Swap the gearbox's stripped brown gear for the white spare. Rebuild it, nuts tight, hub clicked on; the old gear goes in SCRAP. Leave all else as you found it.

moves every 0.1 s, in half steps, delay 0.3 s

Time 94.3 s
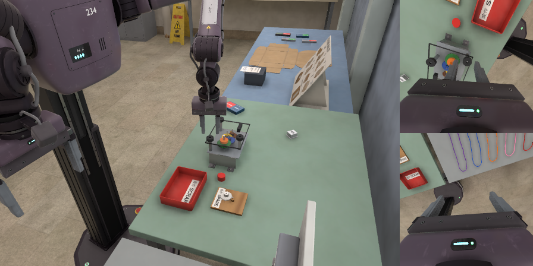C536 R431593339500600500447500415110e359505354 L503647455500600500401500517038e508538517

hold
hold
L499514502
L501528503
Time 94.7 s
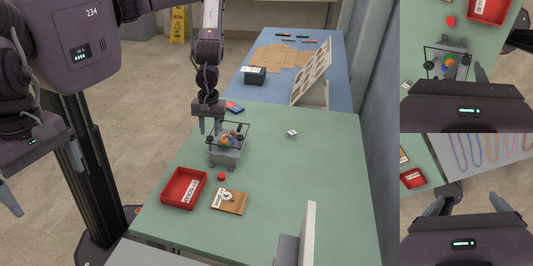C536 R431593339500600500447500415110e359506354 L502649456500600500403500523038e509542519

L500530504
L499524502
hold
L498502504
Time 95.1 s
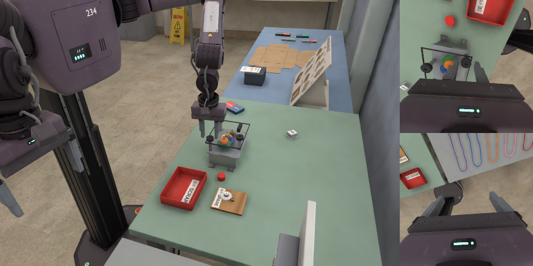C536 R431593339500600500447500415110e359506354 L502653456500600501403500523038e509544518

L499498502498500499462
hold
hold
hold
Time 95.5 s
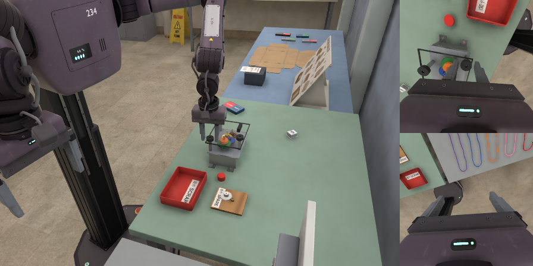C536 R431593339500600500447500415110e359506354 L502656456500600500403500523038e509545518

hold
hold
hold
hold
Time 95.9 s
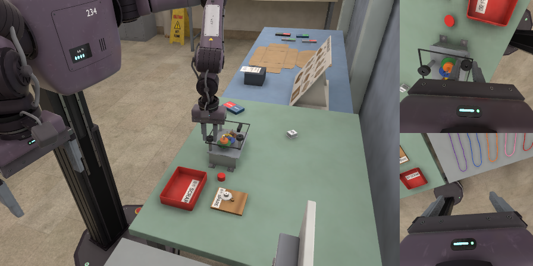C536 R431593339500600500447500415110e359506354 L502656456501600500403501523026e509545518

L498498504500454500500
L498498504500408500500
L498498504500392500500e500518504
L498498504500392500500
L498498504500390500500
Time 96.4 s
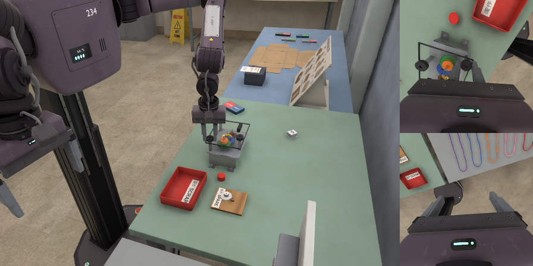C536 R431593339500600500447500415110e359506354 L502656456501600500400501500026e509546518

L499498502500390500500
L499498502500392500500e500512504
L499498502500390500500
L499498502500390500500
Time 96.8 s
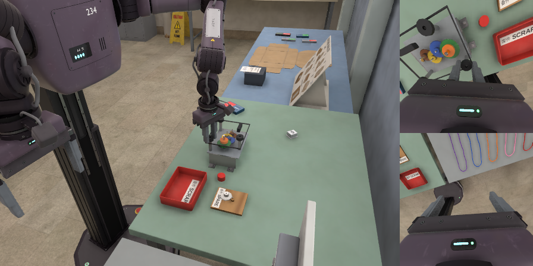C536 R431593339500600500447500415110e359505354 L502656456500600500432501426026e509551521

L499498502500392500500
L499498502500392500500
L499498502500390500500e498514504
L499498502500390500500
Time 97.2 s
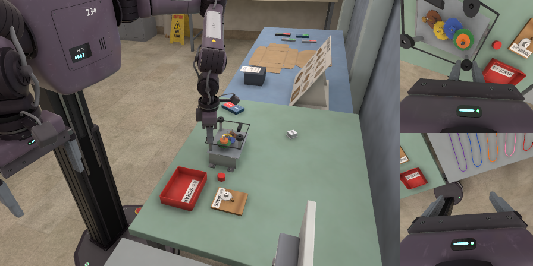C536 R431593339500600500447500415110e359505354 L502656456500600500509500400026e508554522

L499498502500390500500
L499498502500390500500e498512499
L499498502500390500500
L499498502501392498500
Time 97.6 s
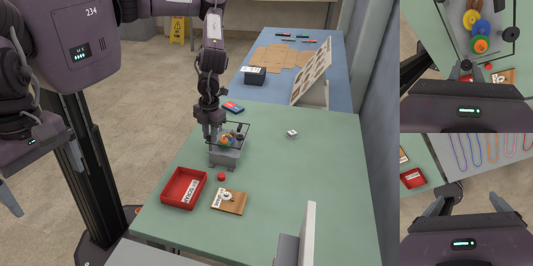C536 R431593339500600500447500415110e359505354 L502656456500600500579500439026e508558524

L499498502501390498500
L499498502500390500500e499506497
L499498502500390500500e503490495
L499498502501390498500
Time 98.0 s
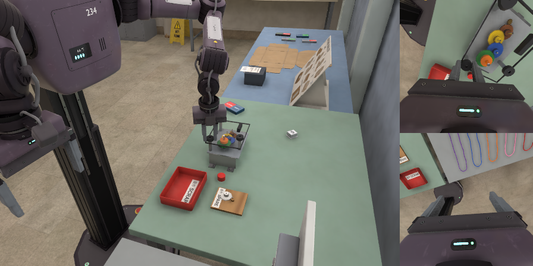C536 R431593339500600500447500415110e359505354 L502656456500600500599500517026e507561525

L499498502501398498510
L499498502500436500508e500504500
hold
hold
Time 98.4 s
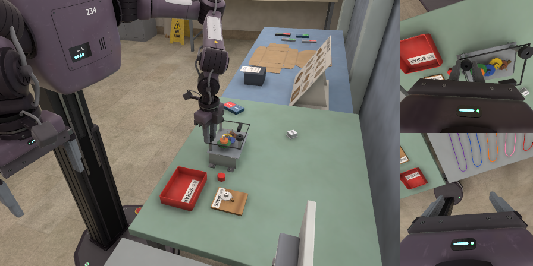C536 R431593339500600500447500415110e359505354 L502656456500600500554500584026e507561525

L496500503501508498500
L498500504501550498500
L499500502500594500500
L499498502499612502500e504486493
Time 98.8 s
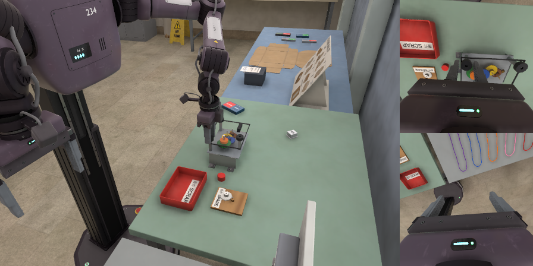C536 R431593339500600500447500415110e359505354 L502655456500600500538500592034e507562525

L499498502500616500500
L499498502500618500500e504484491
L496500503500618500500
L497500501500616500500e504484491
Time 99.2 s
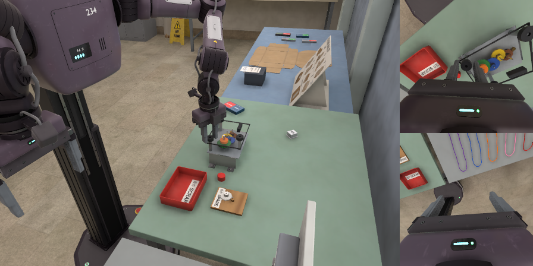C536 R431593339500600500447500415110e359505354 L503655456500600500588500548034e507560525

L499500502500616500500
L499498502500618500500e504478491
L498498504500618500500
L499498502500616500500
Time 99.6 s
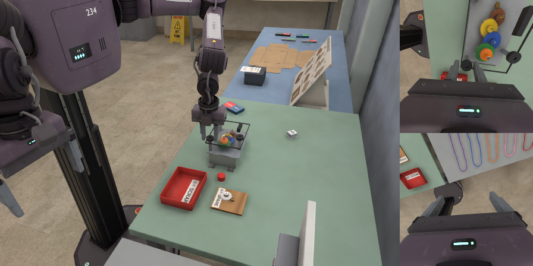C536 R431593339500600500447500415110e359505354 L502656456500600500593500462034e508557523

L499500502500616500500
L499498502500616500500e504478488
L499498502500616500500
L499498502500618500500
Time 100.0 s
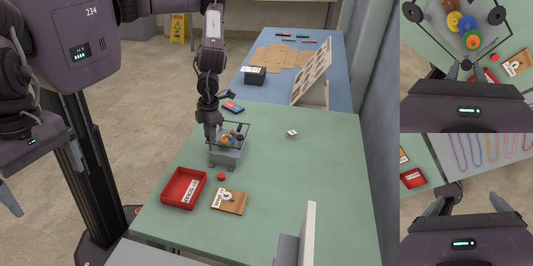C536 R431593339500600500447500415110e359505354 L502656456500600500529500404034e508553522

L499498502499618502500e502480487
L498500504499616502500
L499500502500616500500
L499500502500616500500e501498494
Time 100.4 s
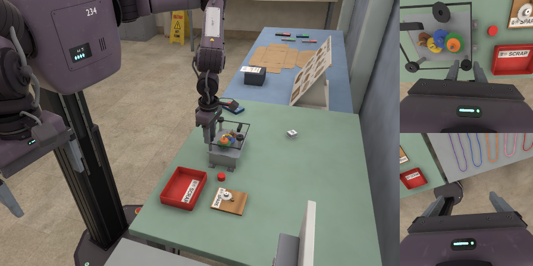C536 R431593339500600500447500415110e359505354 L502656456500600500444501417034e509549520

L499498502500618500500
L498498504500616500500e500504500
L499498502500616500500
L498500504499616502500e501502503
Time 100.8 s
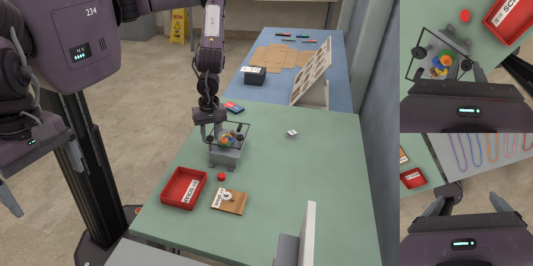C536 R431593339500600500447500415110e359505354 L503656456500600501400500490034e509546518

L499498502499610502466
L498500504500568500500
hold
L499498502500504500500
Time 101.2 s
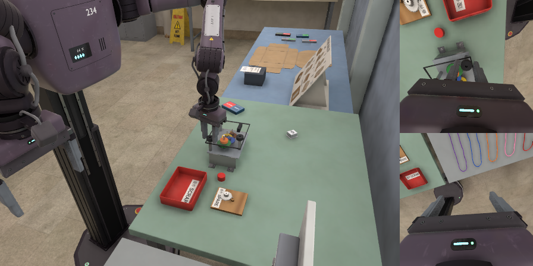C536 R431593339500600500447500415110e359505354 L502655456500600500429500570034e509546518

hold
hold
hold
hold
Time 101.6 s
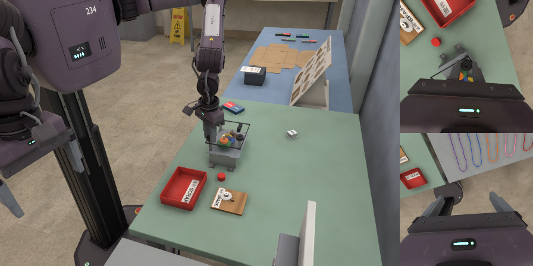C536 R431593339500600500447500415110e359505354 L502656456500600500445500583026e509545518

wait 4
L498498504500450500500
L498498504500400500500
L498498504500384500500
L498498504500384500500
L498498504500384500500
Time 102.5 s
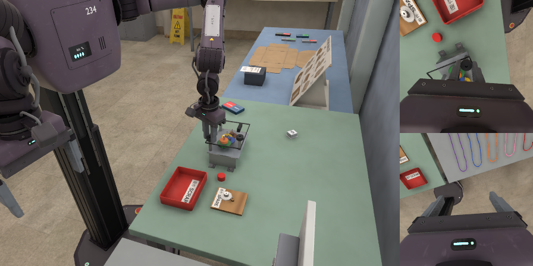C536 R431593339500600500447500415110e359505354 L502656456500600500425500566026e509546518

L498498504500384500500
L498498504500384500500e498518504
L498498504500382500500
L498498504500382500500
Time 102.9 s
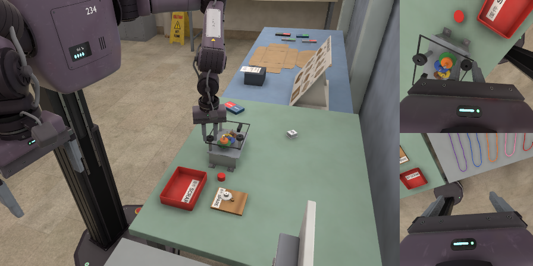C536 R431593339500600500447500415110e359505354 L502656456500600500401500485026e509551521

L498498504500382500500e498516504
L498498504500384500500
L498498504500384500500
L498498504500382500500e498512499
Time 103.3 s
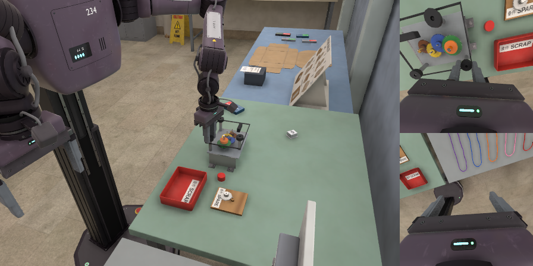C536 R431593339500600500447500415110e359505354 L502656456500600500450500414026e508555523

L498498504500382500500
L498498504500384500500
L498498504500384500500
L498498504500382500500e498512499
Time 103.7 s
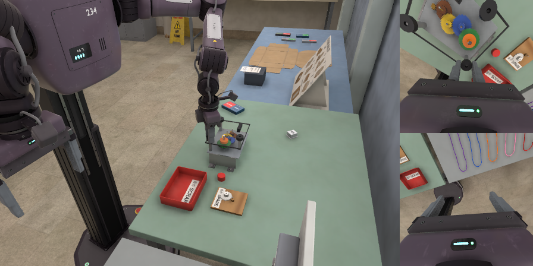C536 R431593339500600500447500415110e359505354 L502655456500600500535500406026e507558525

L498498504500382500500e502496492
L498498504500384500500
L498498504500384500500e500504496
L498498504500382500500e503494495
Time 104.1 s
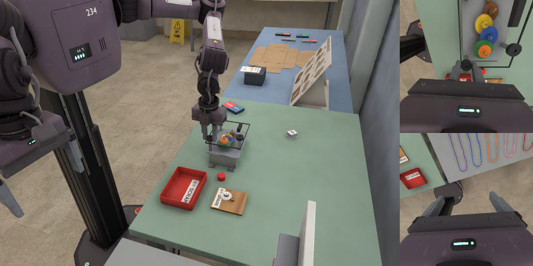C536 R431593339500600500447500415110e359505354 L502655456500600500595500468026e507562526

L498498504500382500500e503494495
L498498504500382500500
L498498504500392500510
L498498504500432500508
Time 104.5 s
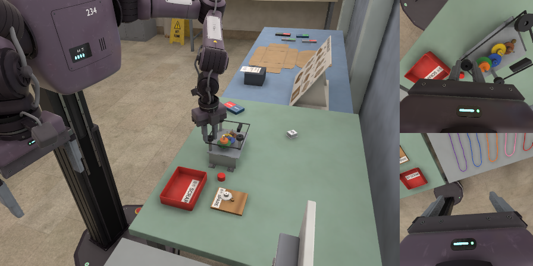C536 R431593339500600500447500415110e359505354 L502655456500600500585500553026e507561525

L498498504500476500500
hold
hold
hold
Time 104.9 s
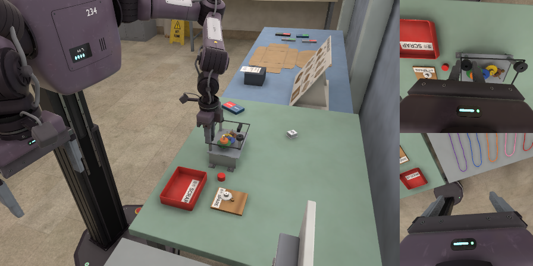C536 R431593339500600500447500415110e359505354 L502655456500600500537500593028e506563526

L500500500500508500500
L499500502500548500500e504488493
L499498502500592500500
L499498502500614500500
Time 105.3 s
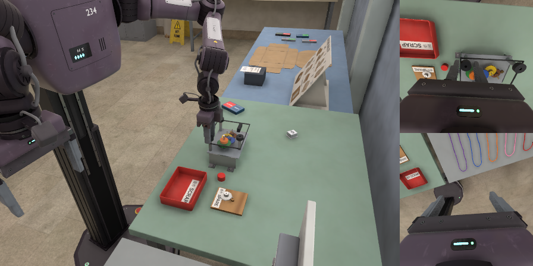C536 R431593339500600500447500415110e359505354 L502655456500600500537500593034e506563526

L497498501500618500500
L498498504500616500500e504482491
L499498502500616500500
L499500502500616500500
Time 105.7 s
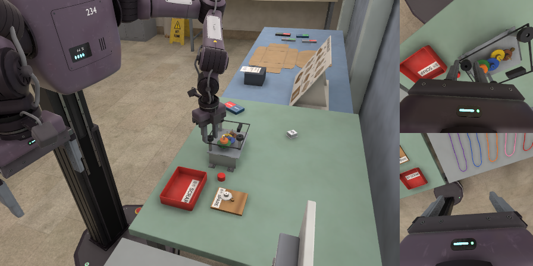C536 R431593339500600500447500415110e359505354 L502655456500600500588500548034e507561525

L499500502500616500500e504484488
L499498502500618500500
L497498501500618500500
L496500503500616500500e504480488
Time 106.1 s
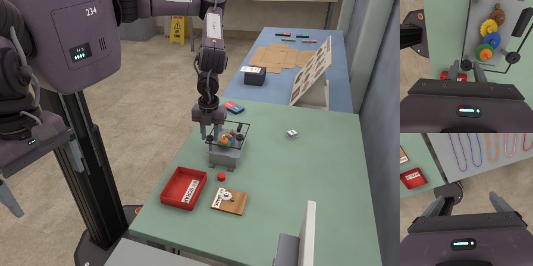C536 R431593339500600500447500415110e359505354 L502655456500600500593500464034e508557524

L499498502500616500500
L501498503500618500500
L499500502500618500500
L499498502500616500500
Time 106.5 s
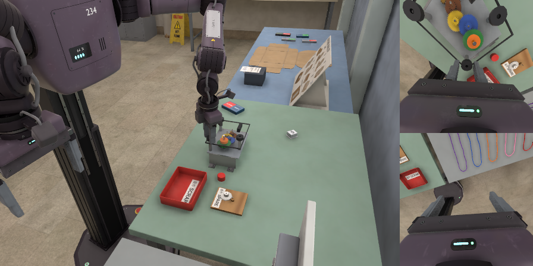C536 R431593339500600500447500415110e359505354 L502655456500600500530500405034e508553522

L499498502500616500500e503480486
L499498502500616500500
L498500504500616500500e502474483
L498500504499616502500e501490494
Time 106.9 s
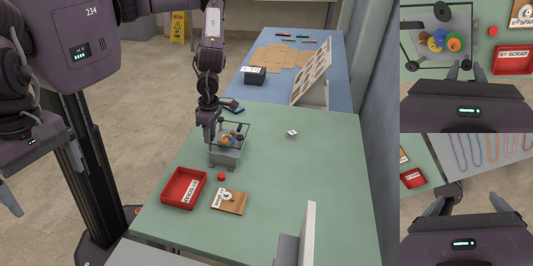C536 R431593339500600500447500415110e359505354 L502655456500600500446500416034e509550520

L499498502499616502500
L498500504500616500500e500504496
L499498502500618500500e501502498
L499498502500618500500
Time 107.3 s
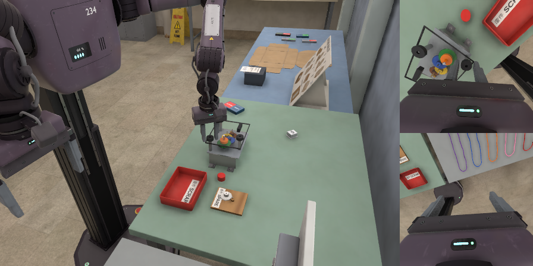C536 R431593339500600500447500415110e359505354 L502655456500600500401500489034e509545518

L499498502500608500466e501502498
L498500504500568500500
hold
hold
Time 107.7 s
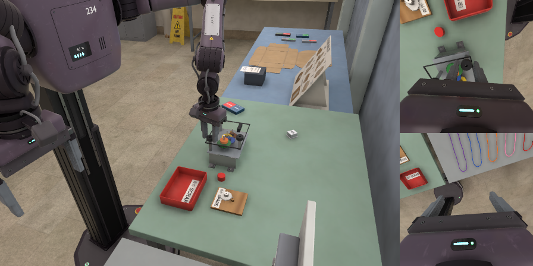C536 R431593339500600500447500415110e359505354 L502655456500600500428500569034e509545518

L498500504500500500500
hold
hold
hold
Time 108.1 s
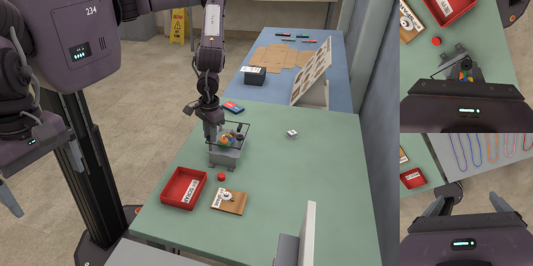C536 R431593339500600500447500415110e359505354 L503655456500600500443500582026e509546518

L498500504500450500500
L498500504500402500500
L498500504500386500500
L498500504500384500500
L498500504500382500500
L499500502500382500500
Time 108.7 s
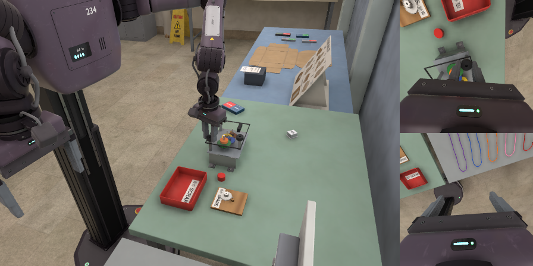C536 R431593339500600500447500415110e359505354 L503655456500600500418500557026e509548520

L499500502500382500500e499516502
L499500502500384500500
L499500502500384500500
L499500502500384500500
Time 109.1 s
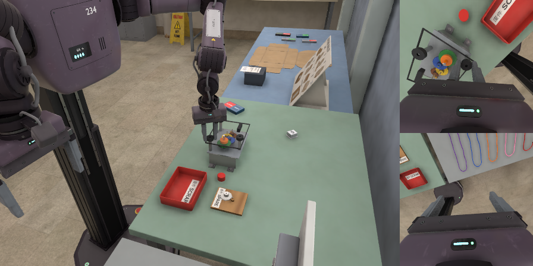C536 R431593339500600500447500415110e359505354 L502655456500600500404500472026e508553522

L501500503500382500500e498514504
L500500504500382500500
L500500504500384500500
L500500504500384500500e498512499
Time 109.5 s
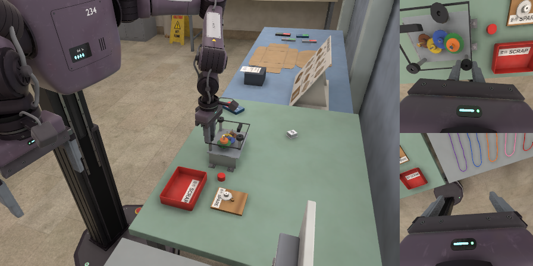C536 R431593339500600500447500415110e359505354 L502655456500600500460500408026e508557524

L500500504500382500500
L500500504500384500500
L500500504500384500500e500502496
L500500504500384500500e502494496
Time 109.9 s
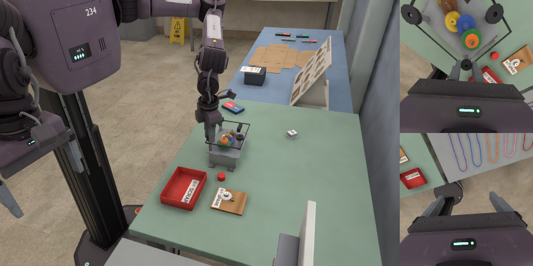C536 R431593338500600500447500415110e359505354 L502655456500600500546500411026e507559525

L500500504500384500500
L500500504500382500500e501500494
L499500506500382500500e502494496
L497500505500384500500
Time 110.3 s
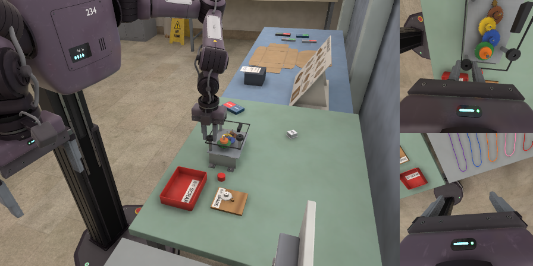C536 R431593338500600500447500415110e359505354 L502655456500600500598500479026e507560525

L497500505500384500500
L497500505500392500510e499508497
L497500505500432500508
L497500505500476500500
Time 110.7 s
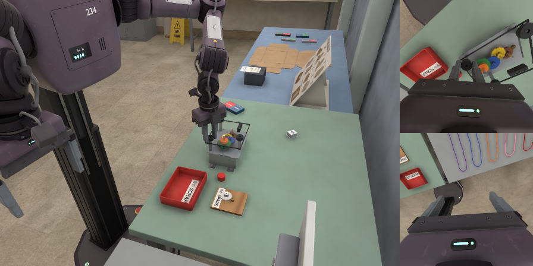C536 R431593338500600500447500415110e359505354 L503655456500600500578500563026e507561526

hold
hold
hold
L500498500500508500500
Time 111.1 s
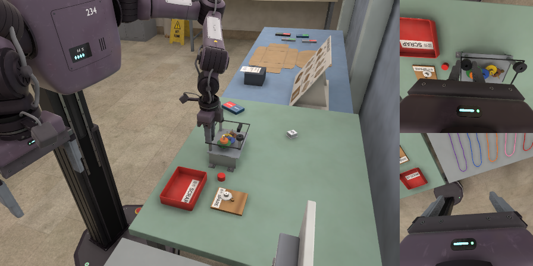C536 R431593339500600500447500415110e359505354 L503655456500600500536500593026e506562526

L498498499500548500500
L498498499500592500500
L499498502500614500500
L499498502500616500500e504484491
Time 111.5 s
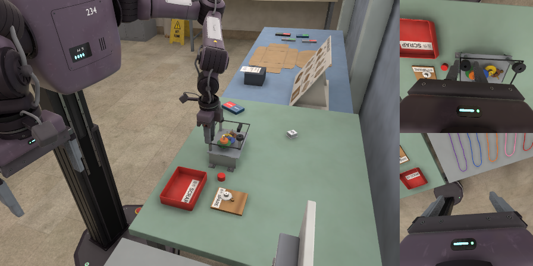C536 R431593339500600500447500415110e359505354 L502655457500600500538500592034e506562526

L499500502500616500500
L499500502500616500500
L498500504500616500500e504484488
L499498502500618500500
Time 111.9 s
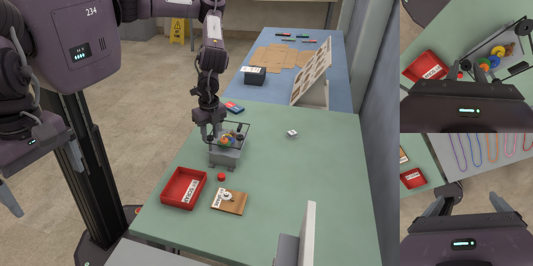C536 R431593339500600500447500415110e359505354 L502655456500600500592500539034e507560525

L499498502500618500500
L497498501500616500500
L499498502500616500500e504482488
L499498502500616500500
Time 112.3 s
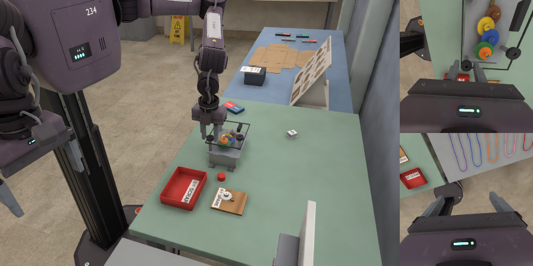C536 R431593339500600500447500415110e359505354 L502655456500600500593500464034e508556524

L499498502500618500500
L498500504500618500500e503482490
L498500504499616502500
L499498502499616502500e503478486
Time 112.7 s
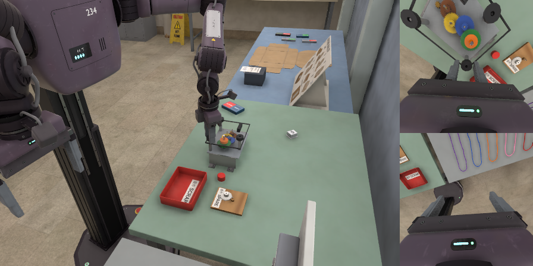C536 R431593339500600500447500415110e359505354 L502655456500600500521500402034e508553522

L499498502500616500500
L499500502500616500500
L499500502500616500500
L499498502498616499500e500496496
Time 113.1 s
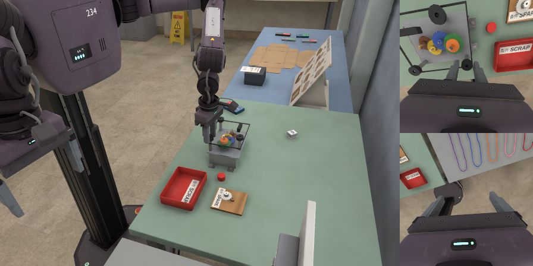C536 R431593339500600500447500415110e359505354 L502655456500600500437500422034e509549520

L497498501499618502500
L498498504500616500500e500502496
L501498503500616500500
L498500504500608500466
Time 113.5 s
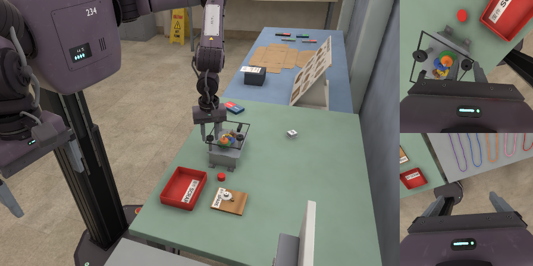C536 R431593339500600500447500415110e359505354 L502655456500600500400500499034e509546518

L499498502500568500500
hold
L499500502500504500500
hold
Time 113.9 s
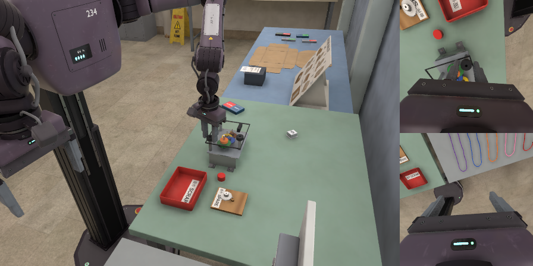C536 R431593339500600500447500415110e359506354 L502655456500600500434500575034e509544518

hold
hold
L498500504500450500500
L498500504500402500500
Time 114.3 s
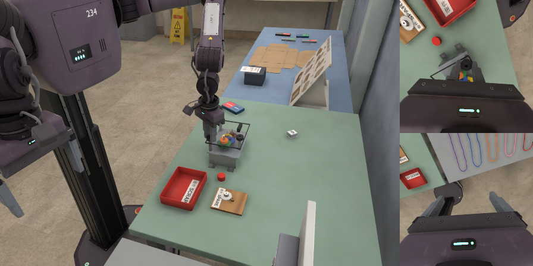C536 R431593339500600500447500415110e359506354 L503655456500600500443500582026e509544517

L498500504500386500500
L498500504500384500500
L498500504500384500500
L498500504500384500500e499518506
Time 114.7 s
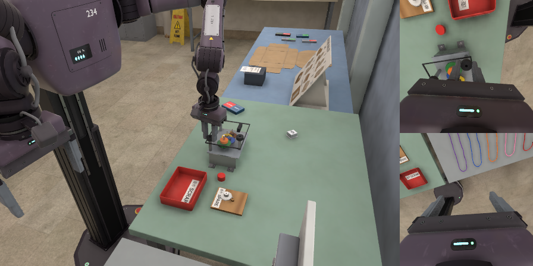C536 R431593339500600500447500415110e359506354 L502655456500600500412500547026e509546519

L499500502500384500500
L499500502500384500500
L499500502500384500500
L498500504500384500500e498516504
